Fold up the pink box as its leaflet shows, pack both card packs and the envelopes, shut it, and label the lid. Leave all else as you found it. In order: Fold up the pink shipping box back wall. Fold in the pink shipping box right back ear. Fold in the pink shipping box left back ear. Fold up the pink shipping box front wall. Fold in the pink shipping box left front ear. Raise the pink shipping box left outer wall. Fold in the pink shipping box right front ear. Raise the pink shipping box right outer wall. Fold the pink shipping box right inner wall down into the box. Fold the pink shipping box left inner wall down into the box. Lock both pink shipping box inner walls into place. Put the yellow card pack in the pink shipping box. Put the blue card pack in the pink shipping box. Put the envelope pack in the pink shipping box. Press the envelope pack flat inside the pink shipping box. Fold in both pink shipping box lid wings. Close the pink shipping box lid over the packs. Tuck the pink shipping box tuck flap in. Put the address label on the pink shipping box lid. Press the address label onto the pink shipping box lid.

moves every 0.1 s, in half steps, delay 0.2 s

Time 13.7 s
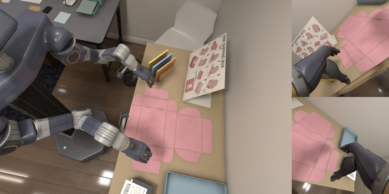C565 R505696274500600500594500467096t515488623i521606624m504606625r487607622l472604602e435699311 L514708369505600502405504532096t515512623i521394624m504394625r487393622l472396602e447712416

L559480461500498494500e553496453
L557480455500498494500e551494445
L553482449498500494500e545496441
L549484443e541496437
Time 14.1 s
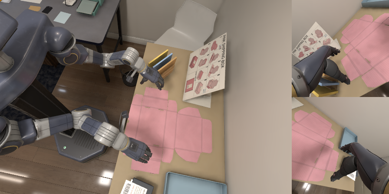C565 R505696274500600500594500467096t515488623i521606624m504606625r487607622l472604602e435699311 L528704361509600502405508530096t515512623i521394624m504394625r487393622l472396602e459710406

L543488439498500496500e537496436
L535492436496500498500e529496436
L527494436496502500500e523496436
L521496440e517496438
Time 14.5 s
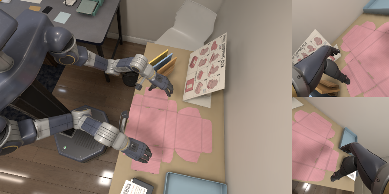C565 R505696274500600500594500467096t515488623i521606624m504606625r487607622l472604602e435699311 L538702348510599499405510530096t515512623i521394624m504394625r487393622l472396602e467709392

L515500444498502500500e513496446
L507500450498504502500e509496454
L503500460e505496462
L502502470e502498472
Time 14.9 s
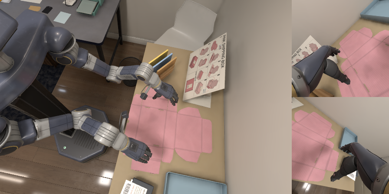C565 R504696274500600500594500467096t515488623i521606624m504606625r487607622l472604602e435699311 L542702336509600498406509532096t515512623i521394624m504394625r487393622l472396602e470708380

L500502482498500500500e502498484
L498500492e500500492
L498498498500500500500
hold
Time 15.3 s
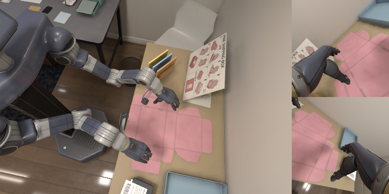C565 R504696274500600500594500467096t515488623i521606624m504606625r487607622l472604602e435699311 L543702331508600497406509533096t515512623i521394624m504394625r487393622l472396602e470708376

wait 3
L496498500
L494496500
hold
hold
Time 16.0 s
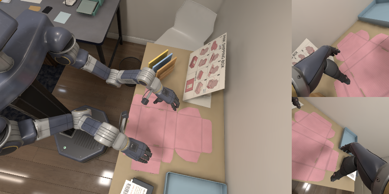C565 R504696274500600500594500467096t515488623i521606624m504606625r487607622l472604602e435699311 L542702332508600497406509533096t515512623i521394624m504394625r487393622l472396602e470708376

hold
B499503503
B495513515
R498498502 B490527530
B486537541
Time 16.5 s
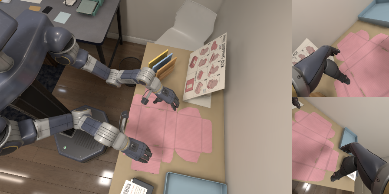C565 R505696275500600500595500468096t515488623i521606624m504606625r487607622l472604602e435699314 L542702333508600497406509532096t515512623i521394624m504394625r487393622l472396602e470708380

B486537540
L498500506 B490527530
hold
hold
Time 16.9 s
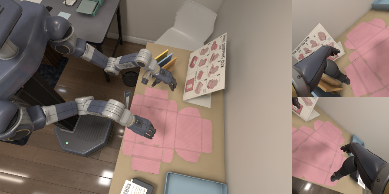C565 R510696308500600499598500479096t515488623i521606624m504606625r487607622l472604602e436699336 L541702370509600497403509521096t515512623i521394624m504394625r487393622l472396602e463708405

hold
hold
hold
hold
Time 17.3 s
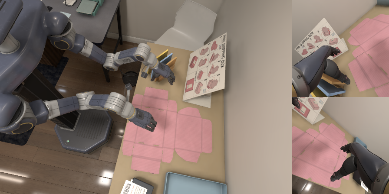C565 R511697306500600501598501479096t515488623i521606624m504606625r487607622l472604602e437699335 L541702368508600499403508521096t515512623i521394624m504394625r487393622l472396602e463708405

hold
hold
hold
hold
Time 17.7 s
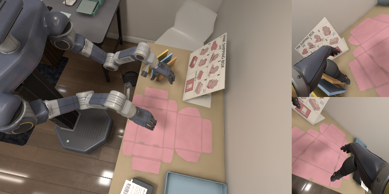C565 R510696309500600500598500480096t515488623i521606624m504606625r487607622l472604602e436699336 L540702371509600498402509520096t515512623i521394624m504394625r487393622l472396602e463708405

R498500500 L498500500
R498508500e502510500 L498508502e500510500
R496520500e502522500 L498520500e502522500
R498524500e502526500 L498524498e502524500
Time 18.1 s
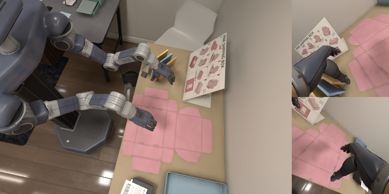C565 R511696308500600500598500479096t515488623i521606624m504606625r487607622l472604602e436700336 L540703370509600498402509520096t515512623i521394624m504394625r487393622l472396602e463709405

R498514498e502516500 L498514498e502516500
R498504498
hold
hold
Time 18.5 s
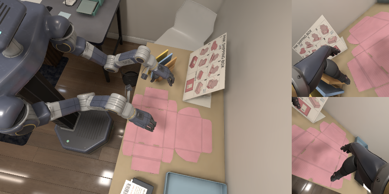C565 R511701308500600500598500479096t515488623i521606624m504606625r487607622l472604602e437703336 L541707370508600498402509520096t515512623i521394624m504394625r487393622l472396602e463713405

hold
hold
R498498498
R502492496500500498500
R508484490500502494500e510500486
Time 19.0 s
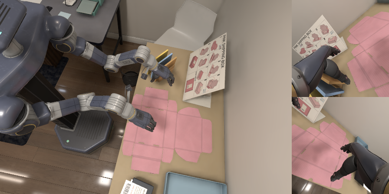C565 R511700308500600500598500479096t515488623i521606624m504606625r487607622l472604602e437703336 L540707370509600498402509520096t515512623i521394624m504394625r487393622l472396602e463713405

R516474486500502488500e516504474
R522466480500502486500e522504466
R526458476500502484500e525502458
R530452472500502480500e527502448
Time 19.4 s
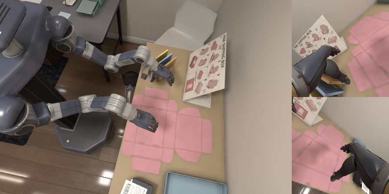C565 R515695305507600499597493478096t515488623i521606624m504606625r487607622l472604602e440703331 L540707370508600498402509520096t515512623i521394624m504394625r487393622l472396602e463713405

R530450470498500478500e527504438
R528452468496500480500e527506430
R526454466496500482500e525504422
R524460466496498482500e521504416
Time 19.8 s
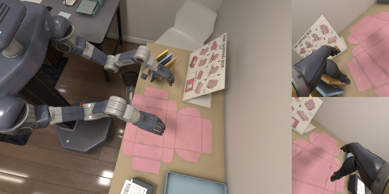C565 R522685299521598497595478478096t515488623i521606624m504606625r487607622l472604602e446704318 L540707370509600498402509520096t515512623i521394624m504394625r487393622l472396602e463713405

R520470468496496486500e513504410
R516482468496496490500e507504406
R512494466496496494500e499502404
R506510466496496498500e491502404
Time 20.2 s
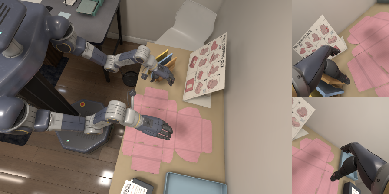C565 R528678292531595494593468481096t515488623i521606624m504606625r487607622l472604602e449705298 L540707370509600498402509520096t515512623i521394624m504394625r487393622l472396602e463713405

R502524468496498502500e481502406
R496536466498498508500e475500412
R492546464502498510500e471498418
R488554464502500512500e467500424
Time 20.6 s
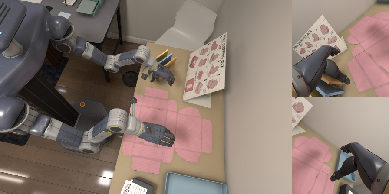C565 R528683284529595492594470484096t515488623i521606624m504606625r487607622l472604602e446705278 L540707370509600498402509520096t515512623i521394624m504394625r487393622l472396602e463712405

R482558466504502514500e465498432
R478556468504502516500e465496440
R478554470506502516500e467496450
R478548474506502514500e469498458
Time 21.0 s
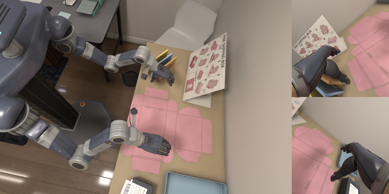C565 R525696277519598494596480483096t515488623i521606624m504606625r487607622l472604602e438705263 L540707370509600498402509520096t515512623i521394624m504394625r487393622l472396602e463713405

R480542480504502512500e474498468
R482532484504502508500e480498476
R486520490504502506500e488498484
R492510496
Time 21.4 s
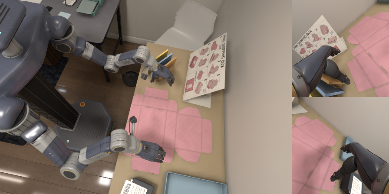C565 R520705272510599498597490480096t515488623i521606624m504606625r487607622l472604602e432705255 L540707370509600498402509520096t515512623i521394624m504394625r487393622l472396602e463713405

hold
R498498500
hold
hold
hold
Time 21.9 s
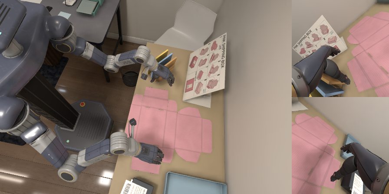C565 R519707271509600499598491480096t515488623i521606624m504606625r487607622l472604602e431705254 L540707370509600498402509520096t515512623i521394624m504394625r487393622l472396602e463713405

hold
R496498502
R496496502
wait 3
R506530492492506512500 L498534484508498510500
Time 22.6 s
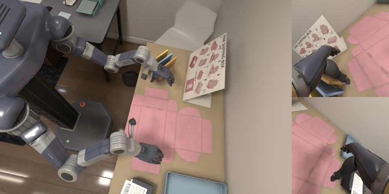C565 R519707272509600499598491480096t515488623i521606624m504606625r487607622l472604602e431705254 L540707370509600498402509520096t515512623i521394624m504394625r487393622l472396602e463713405

R514564484486512526500 L498570470516496520500
R520580480486514528500 L502586468518498522500
R522582476486512526500 L510584476516498518500
R530584472490508518500 L524578492510498510500
